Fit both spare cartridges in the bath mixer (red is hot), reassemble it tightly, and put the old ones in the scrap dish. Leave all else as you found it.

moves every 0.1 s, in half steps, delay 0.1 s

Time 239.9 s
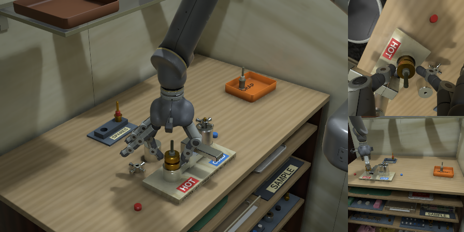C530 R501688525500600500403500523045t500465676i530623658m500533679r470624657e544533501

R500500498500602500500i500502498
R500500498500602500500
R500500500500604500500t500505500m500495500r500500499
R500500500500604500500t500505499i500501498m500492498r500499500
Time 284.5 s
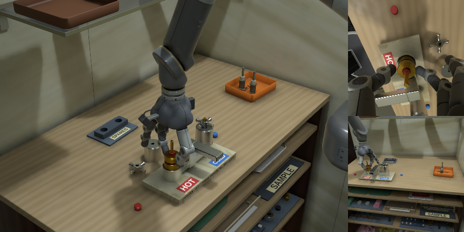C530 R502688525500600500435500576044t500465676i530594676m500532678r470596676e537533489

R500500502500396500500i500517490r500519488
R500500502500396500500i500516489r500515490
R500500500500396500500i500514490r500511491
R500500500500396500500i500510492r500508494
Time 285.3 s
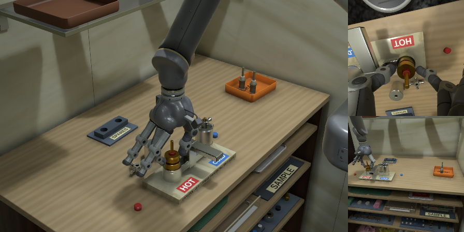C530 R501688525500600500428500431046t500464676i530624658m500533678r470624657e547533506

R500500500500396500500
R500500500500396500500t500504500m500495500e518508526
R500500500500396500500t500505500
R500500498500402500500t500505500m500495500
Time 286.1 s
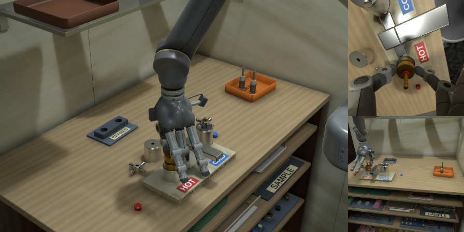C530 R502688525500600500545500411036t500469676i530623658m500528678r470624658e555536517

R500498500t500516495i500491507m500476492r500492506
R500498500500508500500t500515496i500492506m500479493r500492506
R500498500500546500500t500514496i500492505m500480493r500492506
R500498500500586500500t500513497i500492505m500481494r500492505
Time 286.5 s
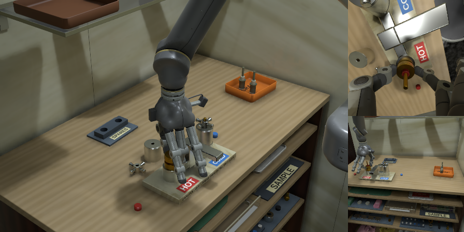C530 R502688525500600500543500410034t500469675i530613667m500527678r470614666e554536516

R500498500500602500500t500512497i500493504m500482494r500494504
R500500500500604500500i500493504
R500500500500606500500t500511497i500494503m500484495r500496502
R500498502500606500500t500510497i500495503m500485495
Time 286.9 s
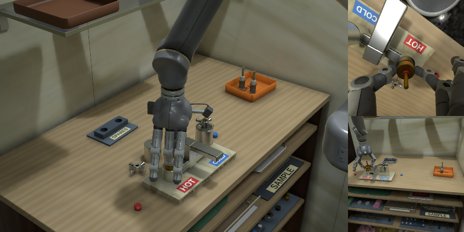C530 R501688525500600500473500404035t500469676i530604672m500527678r470607671e550534511

R502500502500606500500i500496502m500485496
R502500502500604500500i500496502m500485496r500496502
R502498500500604500500i500498501r500496502
R502500500500604500500t500509498i500498501m500484495r500496502
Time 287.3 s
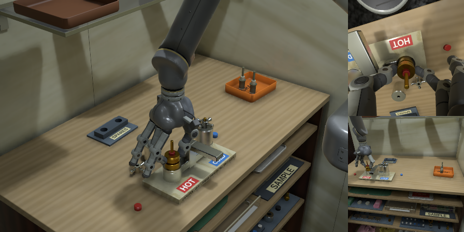C530 R501688525499600500408499462035t500470675i530598675m500528678r470601674e544533502

R502500500500604500500
R502500500500606498500t500508498m500485496r500497501e473502455
R502500500500606498500i500499500m500486496r500497501
R502500500500604500500t500507498m500487496r500497501
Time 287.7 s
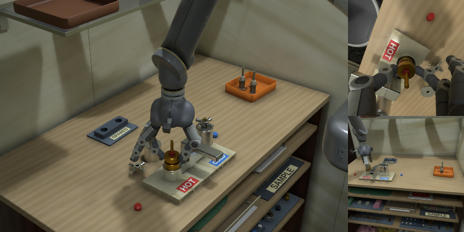C530 R501688525500600500405500531035t500470675i530597676m500528678r470598675e541533495

R504500499500604500500t500506498i500499500r500498501
R504500499500606500500t500505499i500499500m500491498
R502500500500606500500t500502499i500500501m500497499r500501500
R502500500500590500500t500499500i500501500m500501500
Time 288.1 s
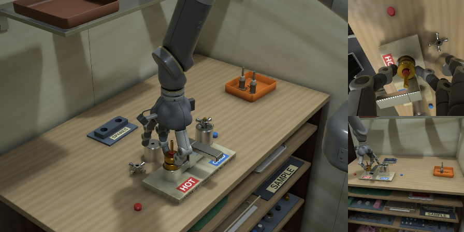C530 R501688525500600500457500590035t500470676i530595676m500528678r470595676e536534486

R502500500500514500500t500498500m500502500
R500500500500434500500t500497500m500503500
R500500502500400500500t500496500m500503500
R500498500500394500500
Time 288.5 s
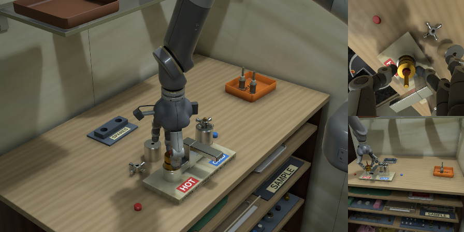C530 R502688525500600500470500595040t500468676i530596676m500531678r470596676e535535485

R500498498500394500500i500512493m500502500r500511494
R500500500500394498500i500517490r500516490
R500500502500394498500i500518489r500516490
R500500500500396500500i500516489r500516489e519498532
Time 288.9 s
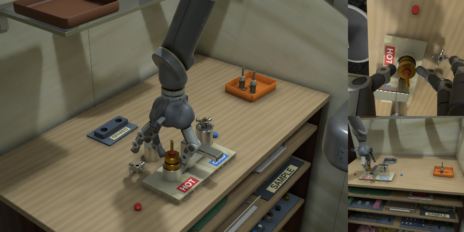C530 R502688525500600500410500544045t500465676i530605671m500534678r470605671e540533494

R500500500500396500500i500512491r500512491
R500500500500394500500i500508493r500509493
R500500500500396500500i500505496r500505495
R500500500500396500500r500503497
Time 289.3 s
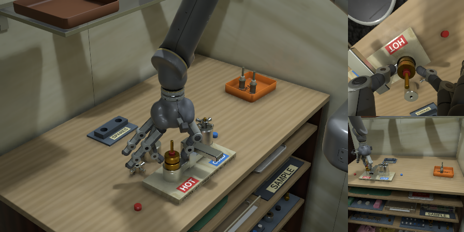C530 R501688525500600500407500464046t500465676i530622659m500534678r470621660e544533501

R500500500500396500500
R500500500500396500500
R502500500500396500500
R502500500500396500500t500504500m500495500
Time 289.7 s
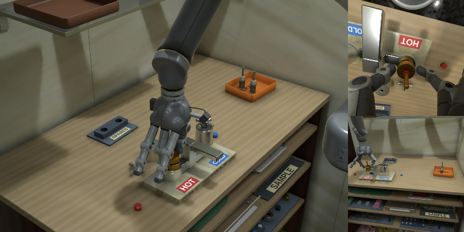C530 R501688525500600500461500408046t500465676i530625657m500534678r470624657e549534509

R500500500500396498500t500505500m500494500
R500500500500404498500e516510526
R498500500500442500500t500503499m500494498r500500501
R498500498500480500500t500510497i500497503m500485495r500496504
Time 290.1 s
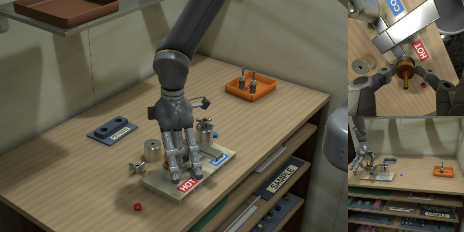C530 R502688525501600500542500409038t500468676i530625657m500529679r470624657e554536517

Rt500516495i500493506m500476491r500493506
Rt500516495i500492506m500476491r500493506
R500498500498508502500t500517495i500492506m500476492r500492506
R500498500500546502500t500516495i500492506m500477492r500492506
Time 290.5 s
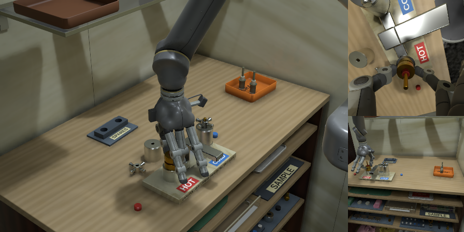C530 R502688525501600500545500411034t500469675i530619662m500527677r470619662e554536517

R500500500500586500500i500492505r500492506
R500500500500602500500t500514496i500492505m500479493r500492505
R500498500500606500500t500513496i500492505m500480493r500492505
R500498500500606500500i500492505m500480494r500493504
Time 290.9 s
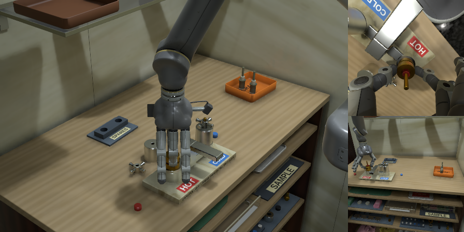C530 R501688525500600500493500400034t500470675i530609669m500527677r470609669e551534513

R500500500500606500500i500492505m500481494r500492504
R500500500500604500500t500512497i500493504
R500498500500604500500m500481494r500494503e474496461
R502498502500606500500m500482494r500495502
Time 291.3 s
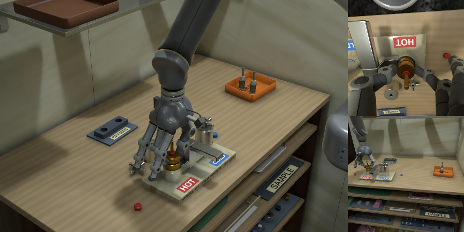C530 R501688525500600500423500436034t500470675i530600674m500527678r470600674e547533506

R502500502500606500500
R502500502500604500500t500510497i500499500m500483495r500497501
R502500502500604500500m500484495
R502500502500604500500i500499500
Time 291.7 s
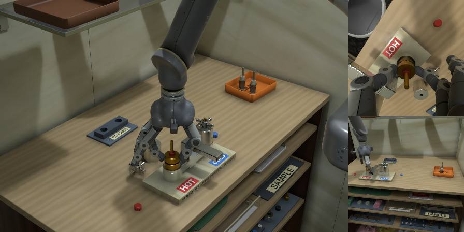C530 R501688525499600500402499521034t500470675i530597676m500528678r470595676e540533495

R502500502500604500500t500509497i500498501
R502500502500604500500t500509498m500485496
R504500499500606500500t500507498m500489497
R504500499500606498500t500502499i500501500m500496499
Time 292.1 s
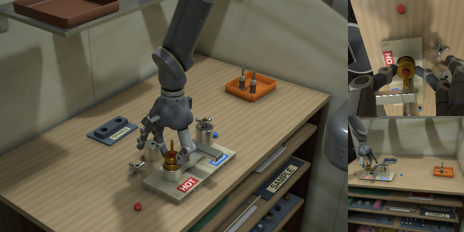C530 R501688525499600500448499585035t500470675i530595676m500528678r470595676e536534487

R504500499500590498500t500499500i500501499m500501500e477512455
R504500499500516500500t500498500m500502500
R504500499500434500500t500497500m500503500
R502500502500398500500t500497500m500502500
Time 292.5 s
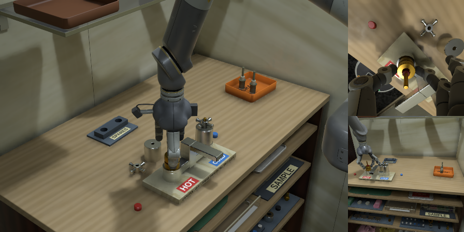C530 R501688525500600500487500599038t500468675i530596676m500530678r470595676e534535483

R500500500500394500500m500502500
R500500498500394500500i500513494m500502500r500514493
R500500498500394498500t500499500i500517491r500520489
R500500502500396498500t500499500i500516490r500520488
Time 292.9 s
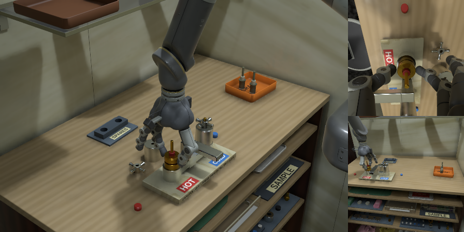C530 R502688525499600500421499561043t500466676i530599674m500532678r470597675e539533492

R500500500500396500500i500516488r500516489
R500500500500396500500r500511491
R500498500500396500500i500509493r500507494
R500500500498396500500t500499500e521502531
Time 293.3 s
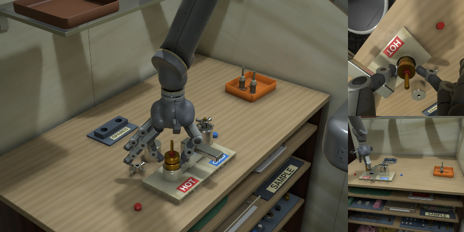C530 R502688525500600500401500484045t500465676i530620661m500533678r470622660e543533500

R500500500500396500500i500502498r500503497
R500500500500396500500
R500500500500396500500
R500500502500396500500r500503497
